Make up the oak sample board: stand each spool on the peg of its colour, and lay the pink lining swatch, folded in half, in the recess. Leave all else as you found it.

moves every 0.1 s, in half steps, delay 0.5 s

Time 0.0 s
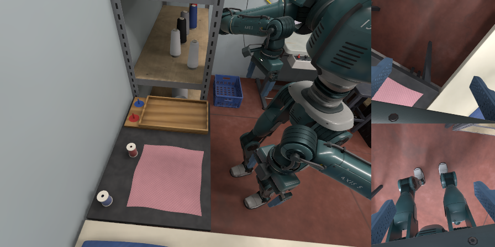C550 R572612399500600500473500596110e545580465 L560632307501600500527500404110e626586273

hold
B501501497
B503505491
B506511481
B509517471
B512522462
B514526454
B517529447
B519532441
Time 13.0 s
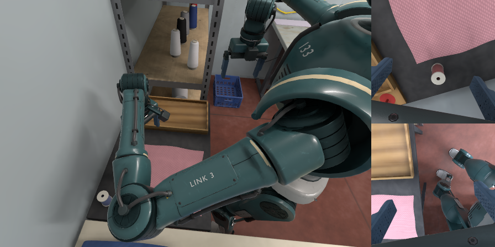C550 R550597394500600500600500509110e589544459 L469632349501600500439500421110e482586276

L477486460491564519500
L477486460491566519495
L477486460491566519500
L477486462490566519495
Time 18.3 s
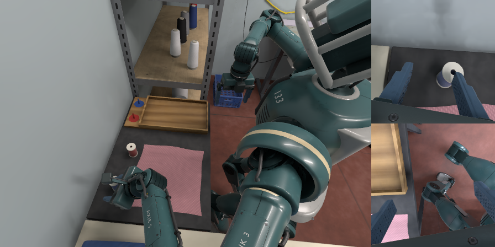C550 R550630394500600500600500509110e589576459 L444653310432571518525500597056e504583236

L480528506
L488518503
hold
L500500500
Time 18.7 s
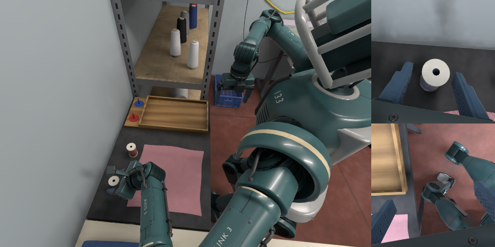C550 R550630394500600500600500509110e589576459 L441663318432571518525500597056e496595242

L500498500500500500460
L500500500498500500460
L500500500500500500460
L500500502500500500460
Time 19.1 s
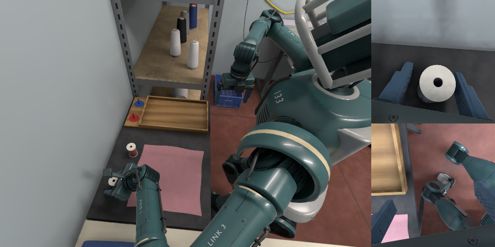C550 R550630394500600500600500509110e589576459 L437668319432571518525500597056e495598244

L500500500500500500464
hold
hold
hold
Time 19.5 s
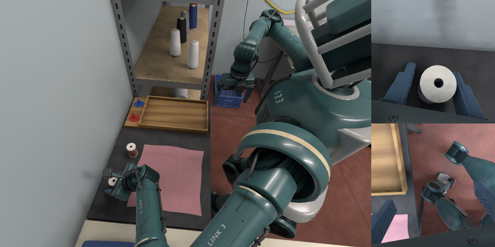C550 R550630394500600500600500509110e589576459 L438668319432571517525501597040e495598244

L500476500
L500450500
L501430508
L504426522
L508442552500502500500
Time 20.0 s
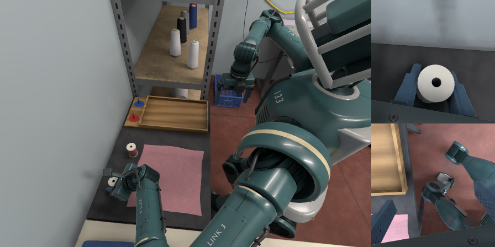C550 R550630394500600500600500509110e589576459 L438668319432571518525500597034e495598244

L513466583500506500500
L517488605500508500500
L519498609500508500500
L519500609500508502500
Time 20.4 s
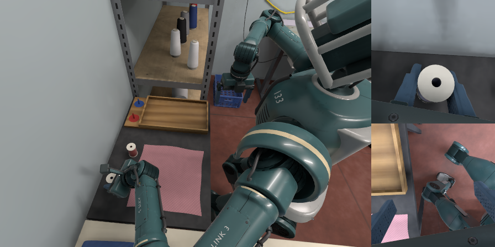C550 R550630394500600500600500509110e589576459 L438659320432571518525500597034e496595242

L519500607500508502500
L519502607500508500500
L519500609502508500500
L519500609502508500500
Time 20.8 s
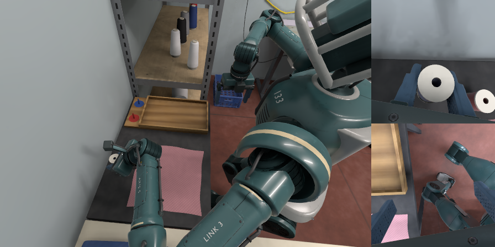C550 R550630394500600500600500509110e589576459 L441651338433571521530500596034e488605255

L519502607500508500500
L519502607500510500500
L521500607500510500500e492506597
L521500607500508500500e498504598
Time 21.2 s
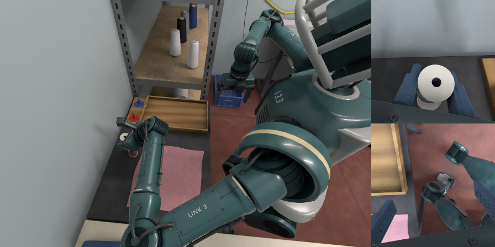C550 R550630394500600500600500509110e589576459 L445651360434571524535500594034e481616275

L519500607500508502500
L519502607502508500500
L519500605502508500500
L518500595502508500500
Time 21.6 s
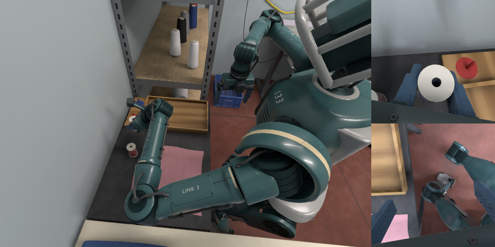C550 R550630394500600500600500509110e589576459 L448652383436571529541500591034e479620296

L514500577500506502500
L508500544
L503498516502502500500
hold
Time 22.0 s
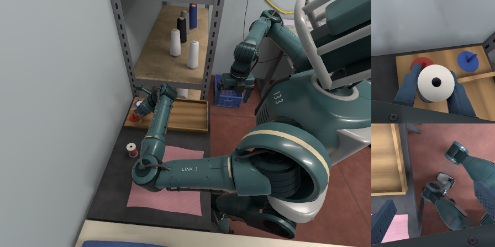C550 R550630394500600500600500509110e589576459 L452652403437571531545500589034e480620311

hold
L483504509
L463506519
L450506528498500500500
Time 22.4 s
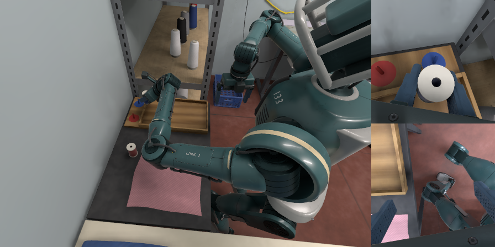C550 R550630394500600500600500509110e589576459 L455652419438571534549501587034e484619326

L448506530
L458506526
L471508516
L485510509
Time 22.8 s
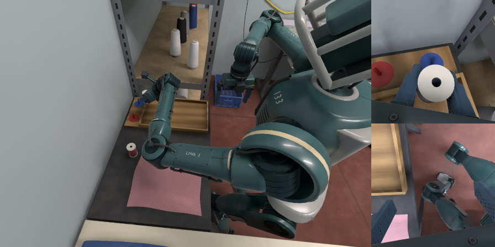C550 R550630394500600500600500509110e589576459 L453652421438571535549500587034e484619327

L494514502
L500516500
L500516500
hold
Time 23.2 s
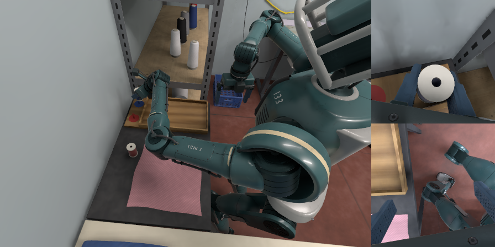C550 R550630394500600500600500509110e589576459 L444654426439571534549500587034e486617332

hold
hold
L500510500
L500518500
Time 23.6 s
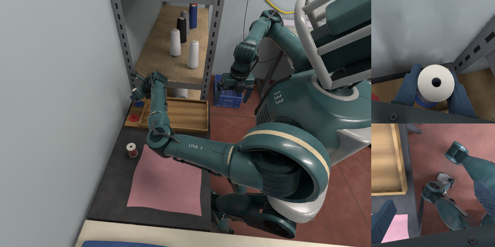C550 R550630394500600500600500509110e589576459 L442656427438571534549500587034e487617334

L502524500
L500520500500502500500
L500520500
L500520500
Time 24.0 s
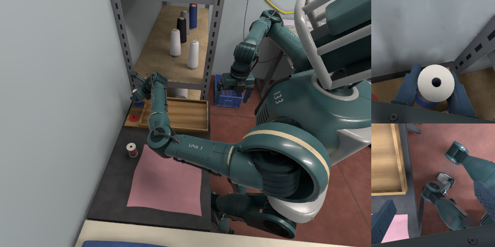C550 R550630394500600500600500509110e589576459 L442658427438571534549500587034e487618334

L500514500
L500506500500500500522
hold
hold
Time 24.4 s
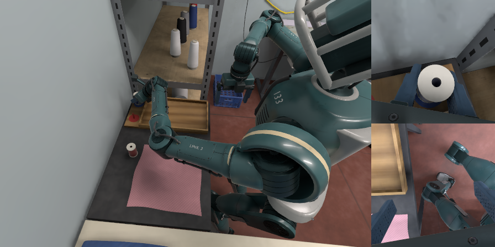C550 R550630394500600500600500509110e589576459 L442662427439571535550500587034e488619334

hold
hold
hold
L509480493
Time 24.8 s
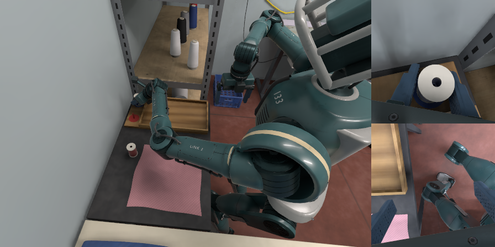C550 R550630394500600500600500509110e589576459 L442665427439571535550500587048e489620334

L519458488
R500500500 L525442484
L528438480
L527440466500498500500
L524450446
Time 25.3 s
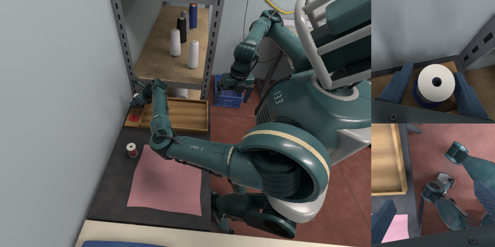C550 R550630394500600500600500509110e589576459 L442665427439571535550500587056e488620333

L517468418500496500500
L514486397
L511500385500496498500
L510510383500494498500
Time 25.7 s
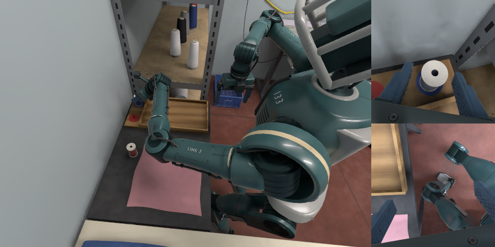C550 R550630394500600500600500509110e589576459 L447654424439571535550500587056e485618329

L508512383
L508514383500496500500
L510514383500496500500
L510516383498494500500
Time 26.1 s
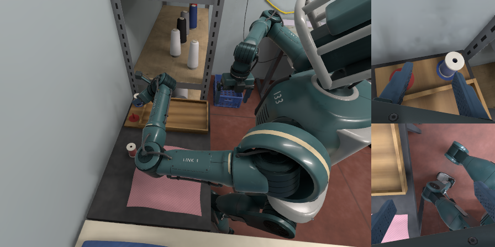C550 R550630394500600500600500509110e589577459 L451646408438570534548500588056e480618315

L509514385
L509512391500496498500
L509510409500496498500
L506510431
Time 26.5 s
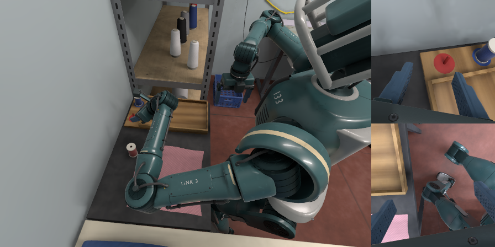C550 R550630394500600500600500509110e589577459 L453648383437570533546499589056e478619292

L503506462500498500500
hold
L500500498
hold
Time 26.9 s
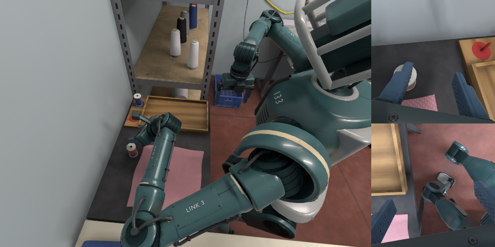C550 R550630394500600500600500509110e589577459 L456651357436570531543499590056e484612264

L498502500
L490516505
L481534512498500500500
L473546514
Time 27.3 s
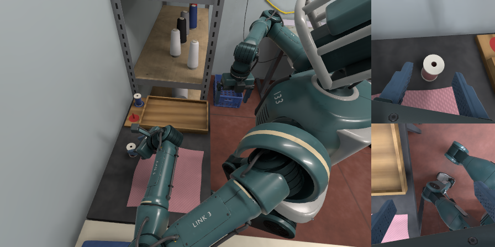C550 R550630394500600500600500509110e589576459 L456651350436570530542499591056e486610259

L471550516
L473544512
L477538512
L481532510
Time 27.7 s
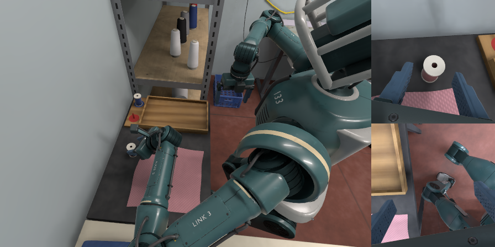C550 R550630394500600500600500509110e589576459 L455654351436570530541500591056e486610259

L483526507
L488514505
hold
L500500500
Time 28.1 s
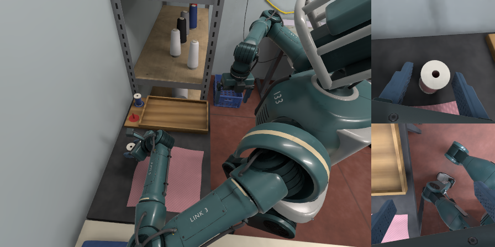C550 R550630394500600500600500509110e589576459 L449663354435571529541500591056e485615263

L500500498500500500460
L500500500500500500460
L500500500500500500460
L500500500500500500460
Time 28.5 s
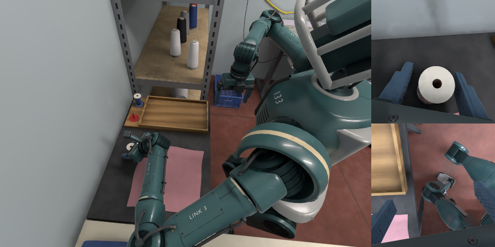C550 R550630394500600500600500509110e589576459 L446668355436571529541500591056e485617265

L500500500500500500462
hold
hold
hold
L500478500
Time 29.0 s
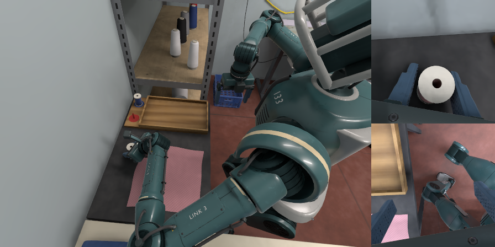C550 R550630394500600500600500509110e589576459 L446668355436571529541500591038e485617265

L500452500
L500430506
L505426518
L510442547
L516466579
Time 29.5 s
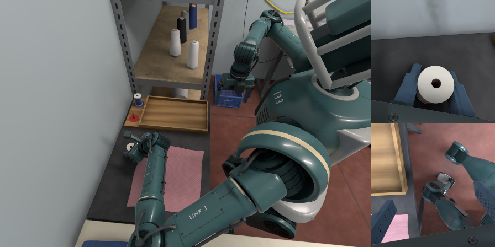C550 R550630394500600500600500509110e589576459 L446667355436571529542500591034e485617265

L520488597
L522498603
L522504603
L522502599
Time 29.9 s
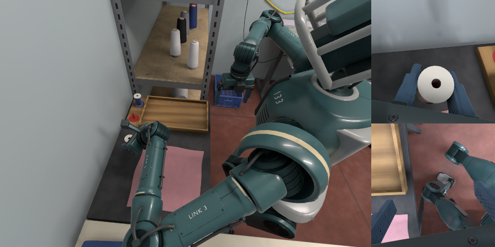C550 R550630394500600500600500509110e589576459 L447653360436571529542500591034e482614269

L521502583
L515500563
L509502535
hold
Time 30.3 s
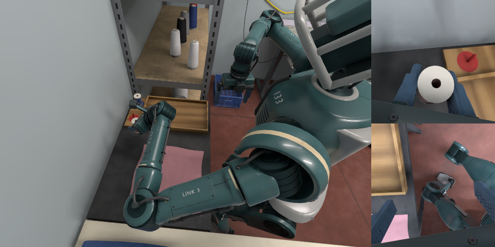C550 R550630394500600500600500509110e589576459 L452651381436571529541500591034e479620291

hold
hold
hold
L481500510
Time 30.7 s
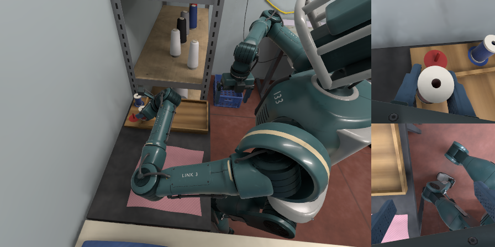C550 R550630394500600500600500509110e589576459 L455652394436571529541500591034e480622303

L461502519
L446502526
L442504527
L448504524
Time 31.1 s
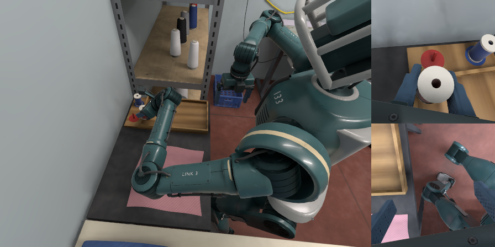C550 R550630394500600500600500509110e589576459 L455652394436571529542500591034e480622305

L461506519
L479510510
L492512503
L500516500
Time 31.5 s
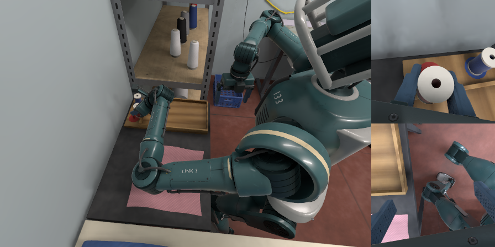C550 R550630394500600500600500509110e589576459 L445653399436571529541500591034e480621309

L500516500
L500510500
L500504500
hold
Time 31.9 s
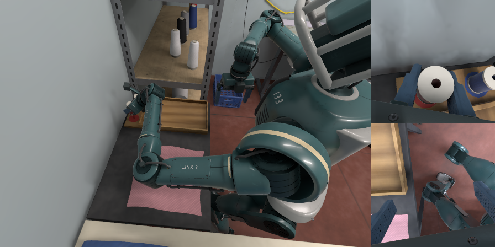C550 R550630394500600500600500509110e589576459 L439654402436571529542500591034e480620311

hold
L500508500
L500518500
L500524500
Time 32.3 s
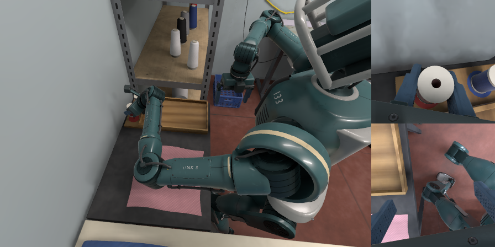C550 R550630394500600500600500509110e589576459 L439657402436571529542500591034e480621311

L500522500
L502522500
L502522500
L500514500
L500504500500500498522
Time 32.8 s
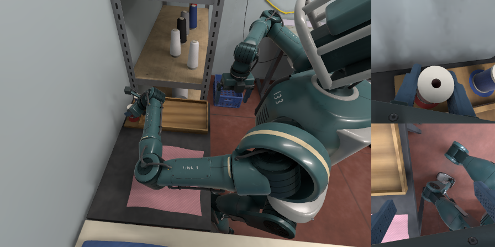C550 R550630394500600500600500509110e589576459 L439659402436571529542500591034e481622311

hold
hold
hold
hold
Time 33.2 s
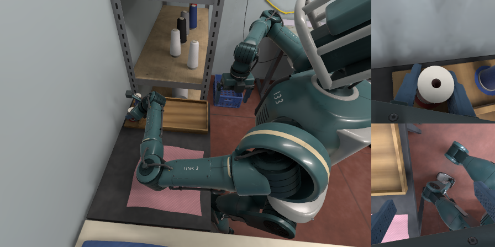C550 R550630394500600500600500509110e589576459 L440664402436571529542500591034e482624311

hold
L510480495
L519458490
L529440486
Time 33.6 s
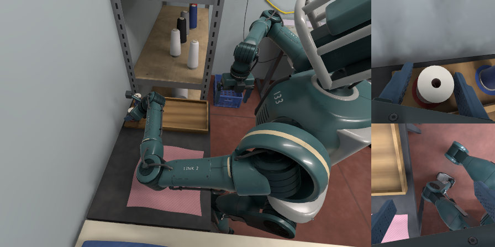C550 R550630394500600500600500509110e589576459 L440664402436571529542500591056e482624311

L532436479502498500500
L535442463504488496500
L535456441507474489500
L539478415510458481500
R496502498500500500493 L540498394512448475497
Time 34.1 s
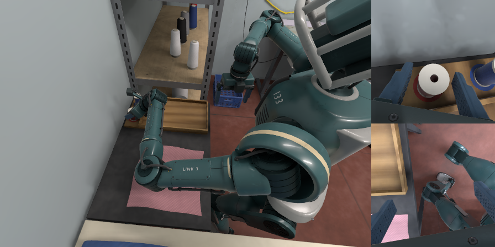C550 R550630394500600500600500509110e589576459 L442658401436571529542500591056e481623310

R479512486500502500500 L543514384514442473500
R458524471500504500482 L544524380516438471497
R436536457500506500500 L544528378516436471500
R422546448500508500487 L544528380514436471500e514504421
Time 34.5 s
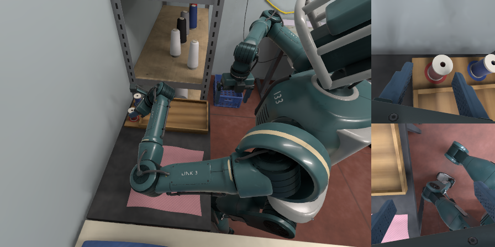C550 R550630394500600500600500509110e589576459 L451647388437574522525493596056e479621303

R413550443500508502500 L547526382514438471500e505470409
R411550441500508502486 L547526382514438471496e506454397
R411550439500508502500 L549526382516438471500e521460392
R411550439500510500485 L549526384516438471500e537462387
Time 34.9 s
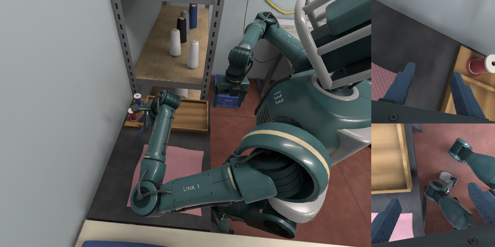C550 R544633390500600500600500507092e584578456 L459650367445583508487482597050e481624293

R411552441500510500500 L549526384516438471500e547440382
R409552441498508502486 L549526386516438471495e553404381
R411550441498508502500 L549524388514440471500
R415548443500508502491 L548520394514442473500
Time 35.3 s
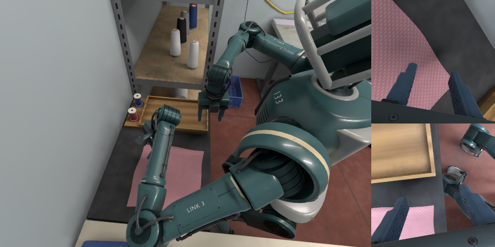C550 R524645377500600500600500501069e563585441 L470655340464593496438479576046e484619268

R428542452500506502500 L541516408512450477500
R443532465500506502500 L532512429510460481500
R466516481 L517508460507476487500
R487506493
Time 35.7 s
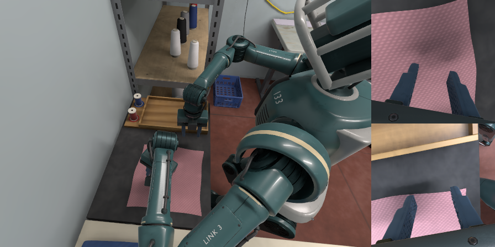C550 R507654366501600500600499495047e553590428 L479660319483598495411487544041e492607249

L500500498
hold
R498502502 L500502500
R497514512500498502500 L500514500498498500500
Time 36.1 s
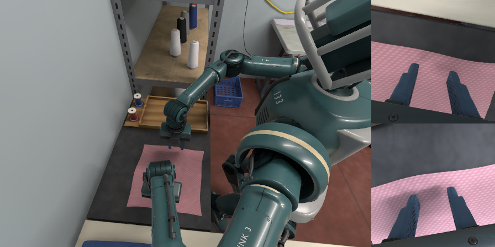C550 R493662357501600500599499490040e545596409 L487663301499600500401499511041e505573236

R496528522 L500526502
R496536522498498500500 L502532502498498500500
R495534516498498500500 L502530502500498500500
R499530510 L500526500
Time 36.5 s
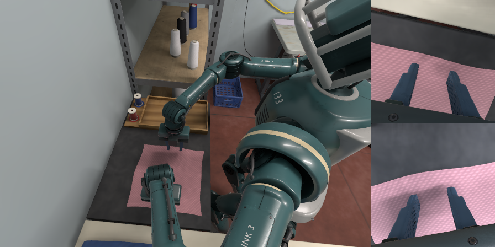C550 R493662357500600500599500490040e545596409 L487663301500600501401500510041e505573236

R500522502 L500520500
R500520500 L500516500
R500516500 L500512500
L500512500500500500497
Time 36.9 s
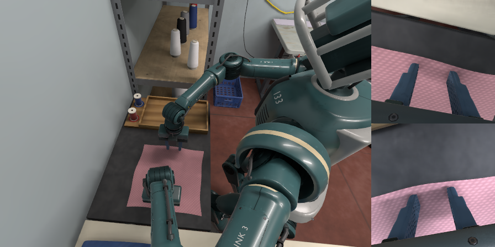C550 R492668361500600499600500491040e546599411 L487668301500600499400500509041e503577237

hold
hold
hold
hold
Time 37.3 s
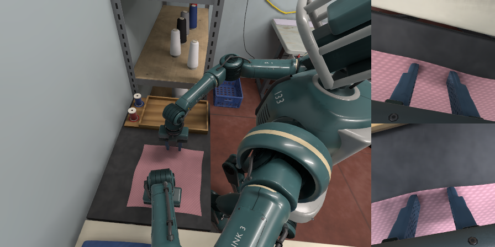C550 R492670362499600500600501492040e547600411 L487671301500600500400500508041e502580237

hold
R500516500500500500494 L496512500500500502494
hold
L494512500500500502494
hold
L492512501502500502494
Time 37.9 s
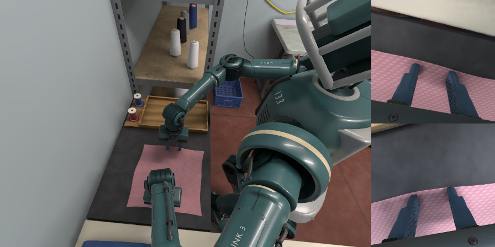C550 R492670362499600500600501492040e547600411 L487671301500600499400500508038e502580237

R500516500500500500494
L494512500500500502494
R498516500500500500494
L494512500500500502494
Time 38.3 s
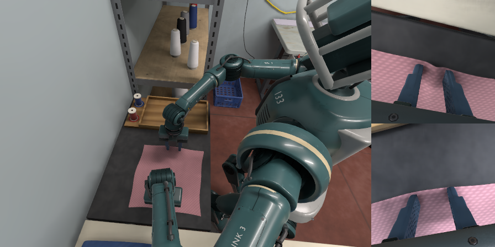C550 R492670362499600500600501492039e547600411 L488671301500600499400500509029e502580237

R498516502500500500494
L494512500500500500495
R496516502500500500494
L492512499502500502496
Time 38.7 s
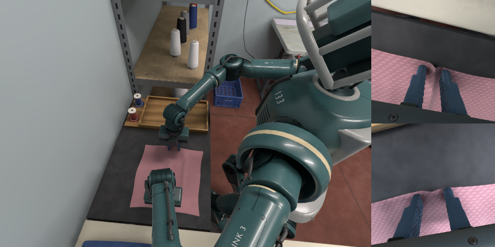C550 R492670362499600500600501492027e547600411 L488671301500600499400500509020e502580237

R498516500500500500494
L496512498500500500497
R498516500500500500496
hold
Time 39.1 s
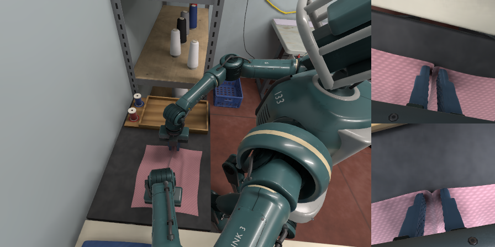C550 R492670362499600500600501492018e547600411 L488671301500600499400501508012e502580237

R498516502500502500497
L496512498500500502497
R498516502500500500497
L496512498500500500500
